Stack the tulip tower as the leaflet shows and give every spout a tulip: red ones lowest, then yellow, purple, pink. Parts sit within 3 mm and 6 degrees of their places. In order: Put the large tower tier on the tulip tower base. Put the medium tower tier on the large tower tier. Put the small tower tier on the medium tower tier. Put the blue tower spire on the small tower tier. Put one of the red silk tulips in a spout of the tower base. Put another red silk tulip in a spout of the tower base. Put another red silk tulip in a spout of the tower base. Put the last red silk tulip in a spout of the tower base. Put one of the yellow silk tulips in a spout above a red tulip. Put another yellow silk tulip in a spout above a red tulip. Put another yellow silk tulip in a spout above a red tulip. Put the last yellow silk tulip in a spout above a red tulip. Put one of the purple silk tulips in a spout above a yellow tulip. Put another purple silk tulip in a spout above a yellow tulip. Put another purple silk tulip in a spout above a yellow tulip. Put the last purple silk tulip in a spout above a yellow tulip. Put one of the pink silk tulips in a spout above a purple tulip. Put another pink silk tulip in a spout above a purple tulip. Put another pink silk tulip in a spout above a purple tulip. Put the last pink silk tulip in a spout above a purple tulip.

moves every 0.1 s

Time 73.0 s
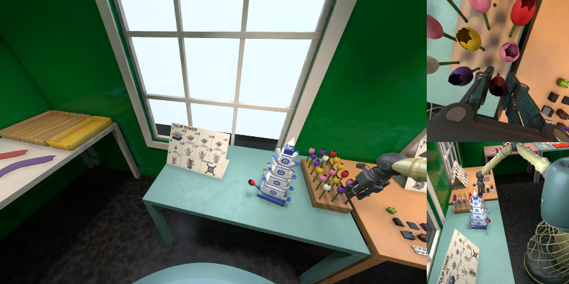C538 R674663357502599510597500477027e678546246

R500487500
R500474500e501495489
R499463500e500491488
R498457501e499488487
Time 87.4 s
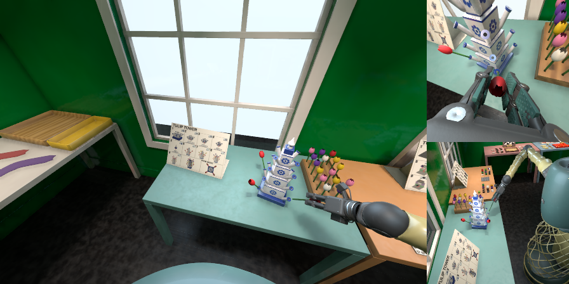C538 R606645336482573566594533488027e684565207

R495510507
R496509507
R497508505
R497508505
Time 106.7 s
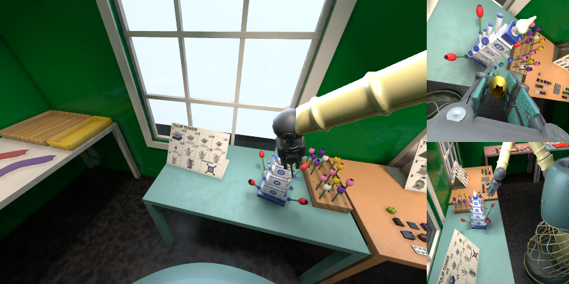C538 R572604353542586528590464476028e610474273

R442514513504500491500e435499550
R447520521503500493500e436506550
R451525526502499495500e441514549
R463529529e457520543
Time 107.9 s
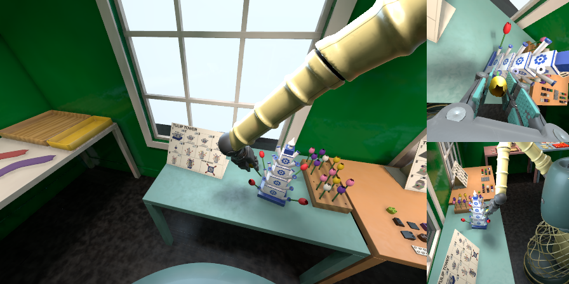C538 R545627370552579532585454475028e575486308

Re500501501
R500500500
hold
R500500500
R504501498
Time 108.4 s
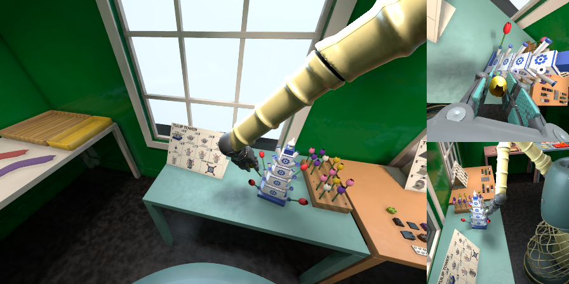C538 R545627370552579532585455475028e575486308

R508503496
R509505497
R508508499
R507509501
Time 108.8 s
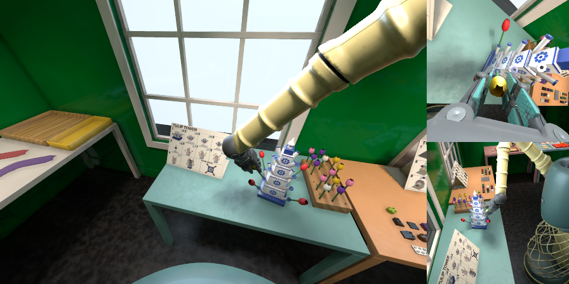C538 R549630369552579532585455475028e576487308

R505508501
R503504501
Re502503501
hold
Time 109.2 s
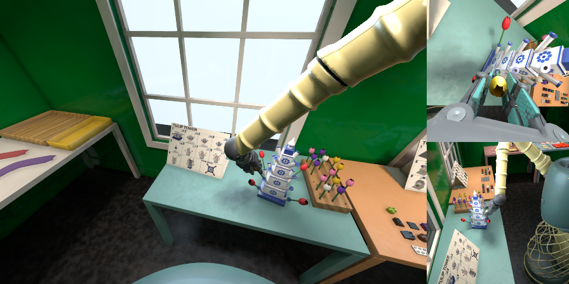C538 R550632370552579532585455475028e577488309

hold
R504506501
R508512502
R510515503
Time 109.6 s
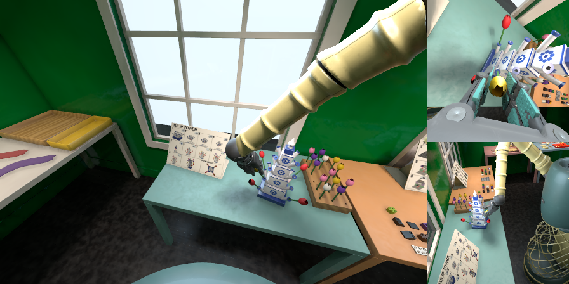C538 R552634370552579532585454475028e578490311

R510515504e504510509
R508513503e504509508
R506509502e503507506
R503505501e501504503
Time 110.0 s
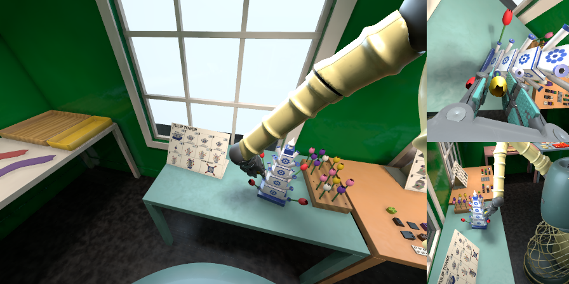C538 R556640371552579532585454475028e579493314

Re500501501
hold
hold
R500499500500500500516
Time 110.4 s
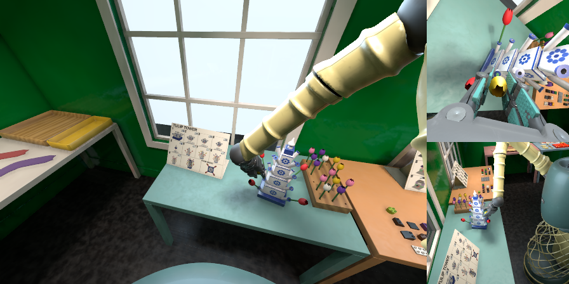C538 R556640372552579532585455475028e579494314

hold
hold
hold
R499499499
R493490497
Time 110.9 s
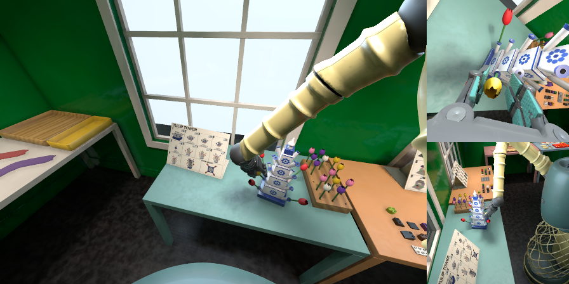C538 R556640372552579532585455475044e579494314

R487480495
R483470494e497483483
R487464494e503480479
R505459495500500501500e519477470
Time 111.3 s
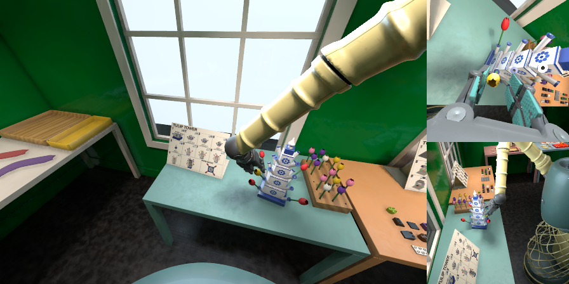C538 R550628369552579532585455475044e578486307

R527458497499501503500e538478462
R546462497497501506500e559484456
R558469496496500508500e571493453
R564478492496501510500e577502450
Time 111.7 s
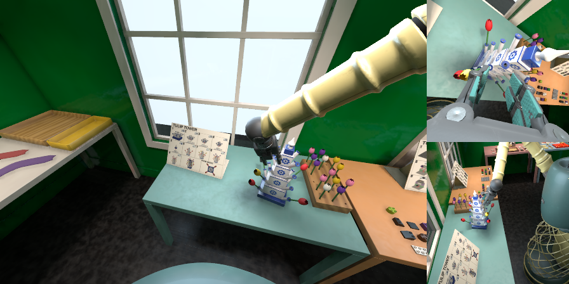C538 R567612368545584530589461476044e601479289

R564486488496501510500e575510450
R565495485496501510500e572517450
R565503485495501510500e568524453
R565511489495501511500e563531459
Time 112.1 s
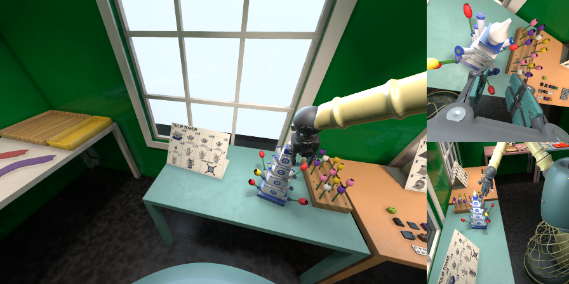C538 R595609362532592523594474477044e633487268

R564517495495501511500e556536466
R564521502495501510500e549540474
R563522508496501510500e542542481
R562523513496501510500e536542488
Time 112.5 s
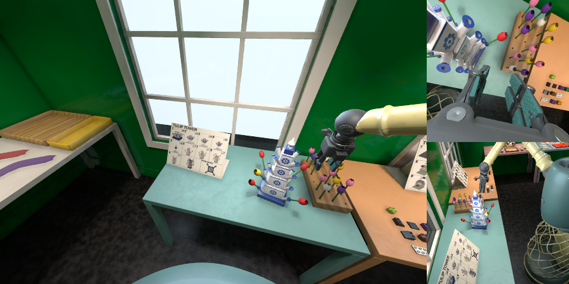C538 R623618362516597516597488477044e655504255

R560524515496500509500e530541495
R559526518497500507500e523538502
R557528519498501505500e516534508
R552531519499501503500e511530513
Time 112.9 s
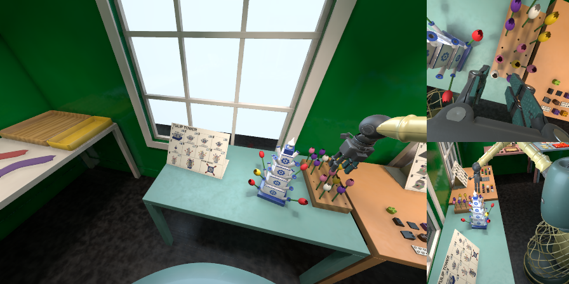C538 R648629369503599510597499477044e665521256

R545533517e508527516
R531533513
R516532508
R504525504
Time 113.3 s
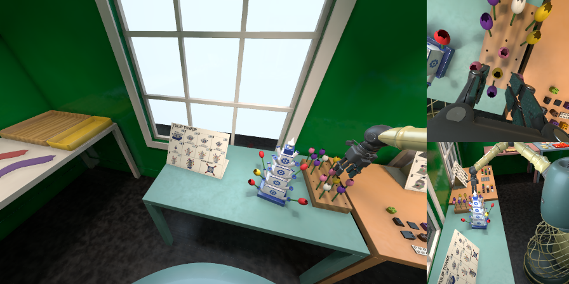C538 R663644374502600510597501477044e667531262

R499517501
R498508500
hold
hold
